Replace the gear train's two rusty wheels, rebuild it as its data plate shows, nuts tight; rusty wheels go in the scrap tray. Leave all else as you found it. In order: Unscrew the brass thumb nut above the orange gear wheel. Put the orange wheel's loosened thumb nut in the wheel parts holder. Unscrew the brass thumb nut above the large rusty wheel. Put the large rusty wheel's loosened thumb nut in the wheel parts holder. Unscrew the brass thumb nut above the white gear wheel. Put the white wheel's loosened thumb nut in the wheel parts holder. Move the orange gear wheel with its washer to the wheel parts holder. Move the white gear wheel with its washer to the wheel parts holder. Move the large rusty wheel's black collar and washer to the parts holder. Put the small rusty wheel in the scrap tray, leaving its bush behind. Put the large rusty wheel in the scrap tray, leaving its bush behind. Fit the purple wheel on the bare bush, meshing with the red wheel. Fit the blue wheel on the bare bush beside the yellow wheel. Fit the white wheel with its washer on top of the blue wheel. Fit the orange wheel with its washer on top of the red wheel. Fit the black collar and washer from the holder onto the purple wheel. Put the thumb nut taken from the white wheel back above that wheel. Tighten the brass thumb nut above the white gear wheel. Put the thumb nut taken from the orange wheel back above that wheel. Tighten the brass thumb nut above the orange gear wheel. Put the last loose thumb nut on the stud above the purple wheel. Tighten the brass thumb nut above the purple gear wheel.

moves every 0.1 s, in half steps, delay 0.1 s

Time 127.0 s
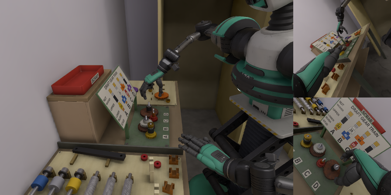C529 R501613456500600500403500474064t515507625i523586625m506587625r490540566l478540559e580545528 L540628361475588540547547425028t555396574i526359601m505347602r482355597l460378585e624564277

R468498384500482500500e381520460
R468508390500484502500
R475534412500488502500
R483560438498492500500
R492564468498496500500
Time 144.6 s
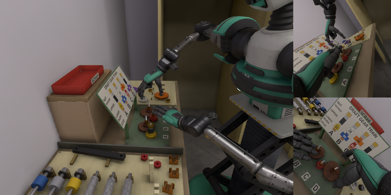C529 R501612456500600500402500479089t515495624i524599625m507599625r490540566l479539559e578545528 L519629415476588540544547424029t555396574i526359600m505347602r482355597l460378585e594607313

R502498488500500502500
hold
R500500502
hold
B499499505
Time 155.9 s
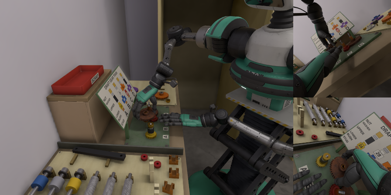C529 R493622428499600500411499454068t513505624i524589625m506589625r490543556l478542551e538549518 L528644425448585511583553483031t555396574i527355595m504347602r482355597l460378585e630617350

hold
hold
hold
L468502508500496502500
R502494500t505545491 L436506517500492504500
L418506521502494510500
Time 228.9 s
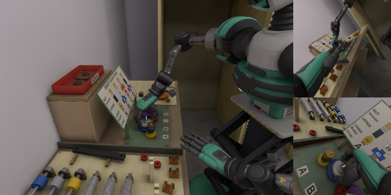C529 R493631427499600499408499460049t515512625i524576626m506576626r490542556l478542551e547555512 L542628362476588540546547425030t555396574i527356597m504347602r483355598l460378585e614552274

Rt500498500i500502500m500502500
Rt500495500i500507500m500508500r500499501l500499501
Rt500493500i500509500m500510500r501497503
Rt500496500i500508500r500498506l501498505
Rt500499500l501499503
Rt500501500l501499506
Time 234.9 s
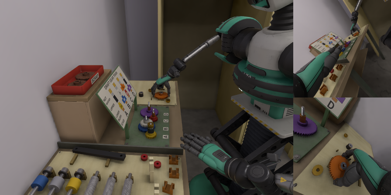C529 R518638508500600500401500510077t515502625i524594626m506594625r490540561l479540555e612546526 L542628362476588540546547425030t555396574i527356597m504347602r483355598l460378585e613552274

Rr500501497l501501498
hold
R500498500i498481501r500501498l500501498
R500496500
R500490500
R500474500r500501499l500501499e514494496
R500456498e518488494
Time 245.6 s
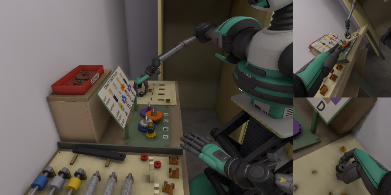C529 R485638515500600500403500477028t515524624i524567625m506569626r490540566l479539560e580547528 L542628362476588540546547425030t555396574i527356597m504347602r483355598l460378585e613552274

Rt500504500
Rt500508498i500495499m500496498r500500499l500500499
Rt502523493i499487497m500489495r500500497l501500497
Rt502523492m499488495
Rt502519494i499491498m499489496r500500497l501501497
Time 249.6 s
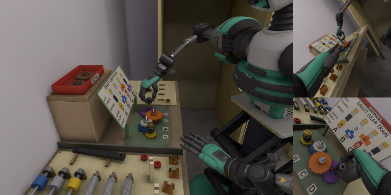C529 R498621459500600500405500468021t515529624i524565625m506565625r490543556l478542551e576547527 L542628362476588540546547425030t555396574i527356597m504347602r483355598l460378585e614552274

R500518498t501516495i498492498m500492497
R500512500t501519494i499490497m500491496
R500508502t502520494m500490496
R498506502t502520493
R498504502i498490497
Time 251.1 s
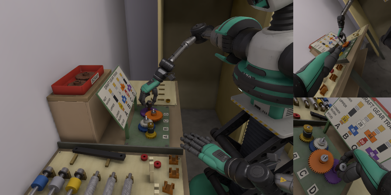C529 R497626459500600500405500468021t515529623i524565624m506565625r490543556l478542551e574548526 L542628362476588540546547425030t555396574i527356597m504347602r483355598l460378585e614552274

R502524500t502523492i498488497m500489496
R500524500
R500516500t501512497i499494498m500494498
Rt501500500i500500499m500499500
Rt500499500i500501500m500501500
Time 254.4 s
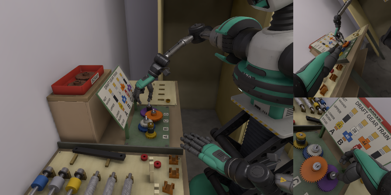C529 R491619458500600500405500468034t515522624i523571626m506572626r490541566l479539560e570548525 L542628362476588540546547425030t555396574i527356597m504347602r483355598l460378585e614552274

R506482508t500498500i500502500m500502500
R514466522i500503500
R531464550500498500500t500498500
R549476577500496500500e602492520
R561490595500496500500e624496514
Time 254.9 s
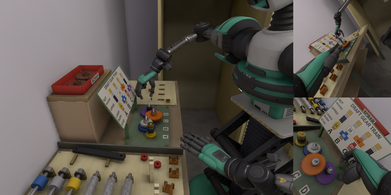C529 R495614464500600500405500468038t515521624i523574626m506574626r490541566l479539560e577547527 L542628362476588540546547425030t555396574i527356597m504347602r483355598l460378585e614552274

R562502601498496500500
R550510605
R526512610500496498500
R477512596
R429512577500494500500
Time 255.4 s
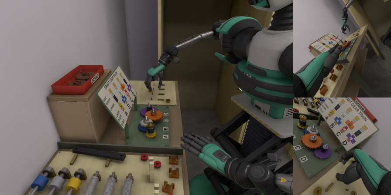C529 R506614490500600500406500465038t515520624i523574626m506574626r490541566l479539560e603544528 L542628362476588540546547425030t555396574i527356597m504347602r483355598l460378585e614552274

R395510552500494500500
R383508536
R380508526502496500500
R384514526
R396532522502496502500
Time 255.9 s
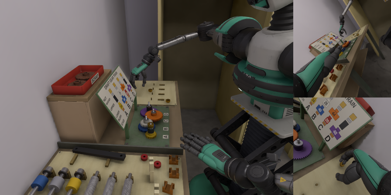C529 R480617502501600500408500462038t515520624i523574626m506574626r490541566l479539560e583546528 L542628362476588540546547425030t555396574i527356597m504347602r483355598l460378585e613552274

R414552519
R448558511
R478552504500500500500
R498530500
hold
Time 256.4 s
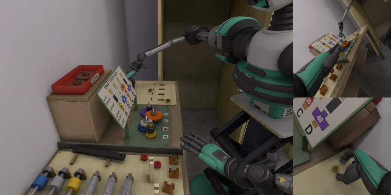C529 R465629505501600500408500460038t515520624i523574626m506574626r490541566l479539560e564549523 L542628362476588540546547425030t555396574i527356597m504347602r483355598l460378585e614552274

hold
hold
hold
R500518498
R500534498
R500542498
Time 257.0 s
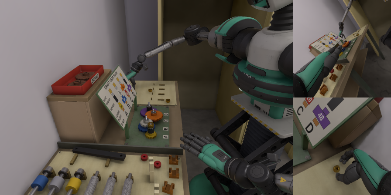C529 R465630505500600500408500460038t515520624i523574626m506574626r490541566l479539560e564550523 L542628362476588540546547425030t555396574i527356597m504347602r483355598l460378585e614552274

R500534498
R500520500
hold
hold
Rt500504500i500496500m500496500
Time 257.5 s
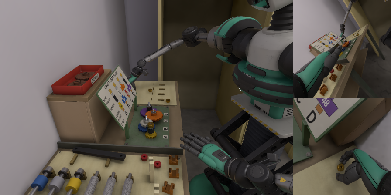C529 R466637505500600500408500460038t515520624i523574626m506574626r490541566l479539560e561552522 L542628362476588540546547425030t555396574i527356597m504347602r483355598l460378585e613552274

Rt500506500i500494500m500494500
Ri500494500
Rt500505500i500494500m500494500
Rt500504500i500495500m500495500
Rt500505499i500496499m500496499r500500499
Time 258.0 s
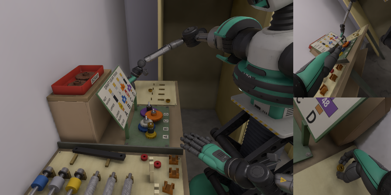C529 R466637505500600500408500460025t515527624i524566626m506567626r490541566l479539560e561551522 L542628362476588540546547425030t555396574i527356597m504347602r483355598l460378585e614552274

Rt501518495i499490497m499491496r500500497l500500498
Rt503528489i498486495m499486493l501500497
Rt502525491i498489496m499487494r500500497
Rt501520493i499491497m500488496r500500497l501501497
Rt500513496i499493498m500491497
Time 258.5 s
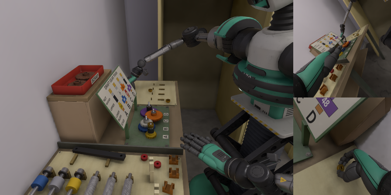C529 R466637505500600500408500460017t516531624i523562625m506565625r491541563l479539557e561551522 L542628362476588540546547425030t555396574i527356597m504347602r483355598l460378585e614552274

Rt500511497i500495499m500493498r499500497l500500498
Rt500509498i499496499m500494498r499500497l500500498
Rt500508498i500497499m500495498l500500498
Rt499506498i500498499m500496498r500501497l500501498
R502494500t499505499i500499500m500497499l500501498
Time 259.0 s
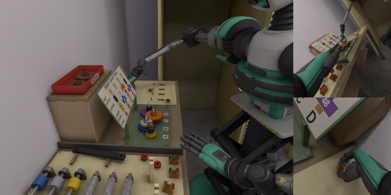C529 R466637505500600500408500460019t516529624i524562625m506565625r490540559l479540553e561551522 L542628362476588540546547425030t555396574i527356597m504347602r483355598l460378585e614552274

R502482500m500496499
R500464500t500508498i499497499m500495498r500501499
R504444498500498500500r500502499
R514426498500496500500m500494498l500501499
R538422489500494500500
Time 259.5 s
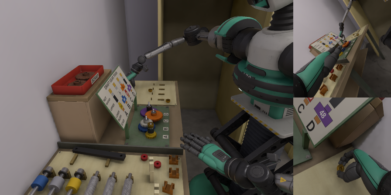C529 R466629505500600500408500460019t515529624i523562625m506565625r490542557l478541552e564550523 L542628362476588540546547425030t555396574i527356597m504347602r483355598l460378585e614552274

R570430481500492500500t501511497i499496499m500493498
R596448473500490500500t501513497i499495499m500492498e596490525 Le500498500
R610468466500488500500i499494499m500492497
R607484450500488498500i500495499
R597492431500488498500t500510498i500496499m500494498
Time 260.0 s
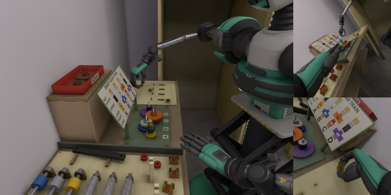C529 R486616499499600500412499453018t515530624i523562625m506565626r490543556l478542551e583547528 L542628362476588540546547425030t555396574i527356597m504347602r483355598l460378585e613552274

R571490409500486498500t500507498i500498499m500495498
R542492391500486498500t500506499i499499500m500496499l501500501
R514494382498486498500t500504499m500497499r500499501l501499502
R498494378498486500500t500504499i500499500r500499503
R490494380500486500500t500503499i500499500m500497499r500499503l500499503
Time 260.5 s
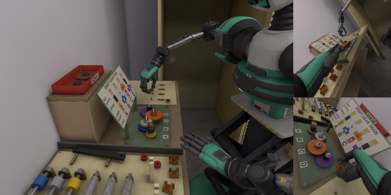C529 R498614474500600500418500443020t515529625i523562625m507565626r490543557l479541552e589545529 L542628362476588540546547425030t555396574i527356597m504347602r483355598l460378585e613552274

R488492380500488500500t500503499m500498499r500499503l500499503
R488494380500488500500i500500499r500499503
R488494378500488500500t500502499r500499503l501499502
R490498382500490500500
R490504386498492500500t501506499i500499500m500496499e405502457
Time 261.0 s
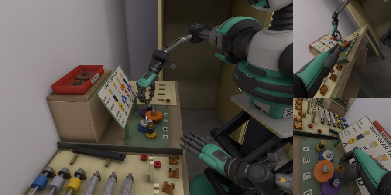C529 R495613444500600501424501435021t515528624i524563625m507565626r490541562l479540556e568547525 L542628362476588540546547425030t555396574i527356597m504347602r483355598l460378585e613552274

R491514410498492502500t501510498i499497500m500495498r500500499l500500499e423502459
R493522442t501515496i499494499m499492497r500500497l500501498
R500524474500498500500t501517495i499492498m499490496
R500514492t501515496i499493498m499491497r500500497l501501498
Rt500508498i499497499m500494498r500501497l500501498
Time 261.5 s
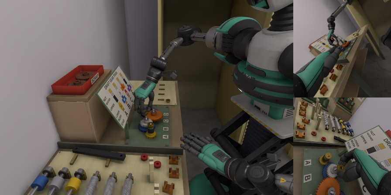C529 R493617427500600500427500431018t516530624i524562625m506565626r490541560l479540554e551549516 L542628362476588540546547425030t555396574i527356597m504347602r483355598l460378585e613552274

Rt500506498m500496498
Rt500505499i500499500m500496499
Rt500504499m500497499r499500500
R500502498r499500502l500499501
R500506496
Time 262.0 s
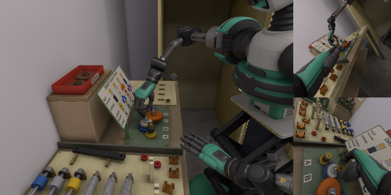C529 R493617427500600500427500431020t515529624i524562625m506565626r490542558l478541553e551549516 L542628362476588540546547425030t555396574i527356597m504347602r483355598l460378585e613552274

R500508496r500500502l501499502
R500508498
R498510500
R496510500
R496514500
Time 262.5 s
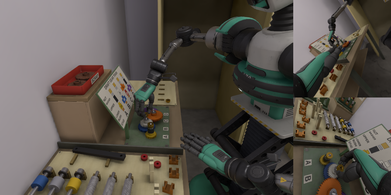C529 R493620427500600500427500431020t516528624i524562625m506565626r490542560l479540555e550550515 L542628362476588540546547425030t555396574i527356597m504347602r483355598l460378585e613552274

R498516500
R500520500
R500518500t499507499
Rt499509498i499498499m500497499r500500499l500501499
R498502500t499508498r500500498
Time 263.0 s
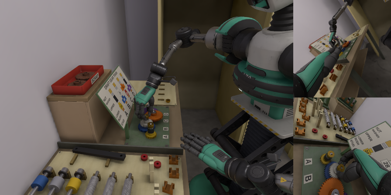C529 R493623427500600500427500431020t516527624i524562625m506564625r490542560l479540555e550551515 L542628362476588540546547425030t555396574i527356597m504347602r483355598l460378585e613552274

Rt499507499i500499500m500498500
Rr500500499
Rt499508498m500498499
R498502500500520500500t499507498m500499499
R498502500500556500500t498506498r500500501
R498502500500586500500t499504499i500500499l501499501
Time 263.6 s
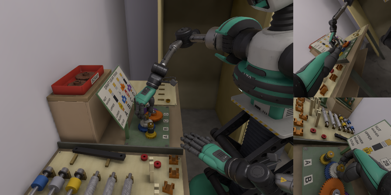C529 R493623427500600500422501437020t515527624i524562625m506564625r490542559l478541554e549551515 L542628362476588540546547425030t555396574i527356597m504347602r483355598l460378585e613552274

R498500500500608502500t500505499r500500502l501499502
R496500502500620502500t501508498i499498499m500496499l500500501
R496498502498628502500t502512497i499496499m500494498r500500499l500501499
R496498502500630502500t503518495i499493498m500492497r500501498e429534407
R498498502500630500500t503519495m500492497r500501497l500501498
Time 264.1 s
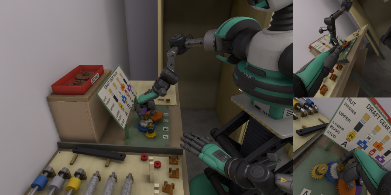C529 R493624427500600499404501527020t514528624i523562625m506564625r490542560l478541554e539558504 L542628362476588540546547425030t555396574i527356597m504347602r483355598l460378585e613552274

R498498502502628500500l500501498e444528401
R500500502502628500500t502516496i499495499m499493498r500501498e449498407
R502498502502622500500t502512497i499496499m499495498e453464415
R502498502502584500500t501504499i500498499m500498499r499500500e469458444
R500498502t500499500i500500499m501500500r500499501l500500501
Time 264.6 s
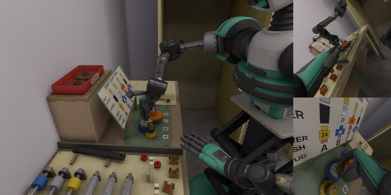C529 R493624427499600500477500597019t515529624i524562625m506565625r490543557l478542552e526560482 L542628362476588540546547425030t555396574i527356597m504347602r483355598l460378585e613552274

R500498502500508498500t500498500i500501500m501501500e496486494
Rt500498500i500502500m500502500
Rt500498500i500502500m500502500
Rt500497500i500504500m500504500
Ri500503500m500503500
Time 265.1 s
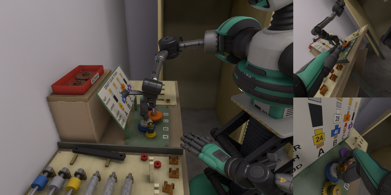C529 R493624427500600500485500599025t514525624i524564625m507567625r490542558l478542553e524556479 L542628362476588540546547425030t555396574i527356597m504347602r483355598l460378585e613552274

Rt500499500i500504501r500499503l500500502
R502498500500478500500t501500500i500503501r500497504l501497503e500480508
R502498500500434500500r500497504l501499503e504456528
R502498502500394502500i500502500r500498503l500499502
R504500502502376500500r500500502l500500502
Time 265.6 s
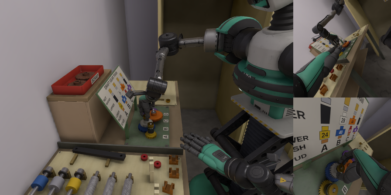C529 R493624427500600500458500591030t515524624i524569626m507570625r490539562l478540556e524552481 L542628362476588540546547425030t555396574i527356597m504347602r483355598l460378585e613552274

R504498502502372500500r500500502
R502498500500372500500l500500502
R502498500500372500500r500501501
R500498500500372500500r500501502l501499502e577484589
R500498500500378500500
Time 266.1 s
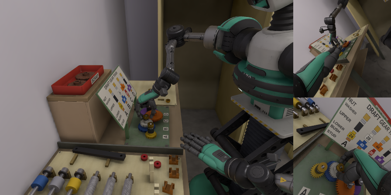C529 R494623427501600501400501504031t515524624i524570625m507570625r490539564l478540558e536547502 L542628362476588540546547425030t555396574i527356597m504347602r483355598l460378585e613552274

R500498500498394500500
R500500502498406500500
R498500502498416498500e516482512
R498498502498424498500
R498498500498430500500
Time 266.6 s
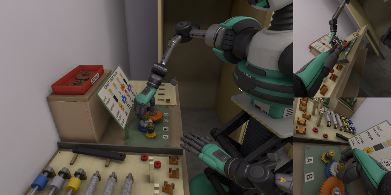C529 R494624427501600501432501427031t515524624i524570625m507570625r490540566l479539560e548543514 L542628362476588540546547425030t555396574i527356597m504347602r483355598l460378585e613552274

R498498500500432500500e492506494
R498498500500428500500e490526494
R500498500498422500500e484546486
R502500500498416500500
R500498500498404500500
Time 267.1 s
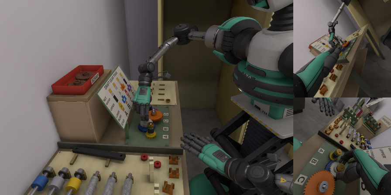C529 R493623428500600500486500401031t515524624i524570625m507570625r490540566l479539560e546546512 L542628362476588540546547425030t555396574i527356597m504347602r483355598l460378585e613552274

R500498500500388500500
R500498500500376500500
R500500500500372500500i500499500m499499500
R500500500502370500500t500505500i500495500m499495500e434506401
R498498500502370500500
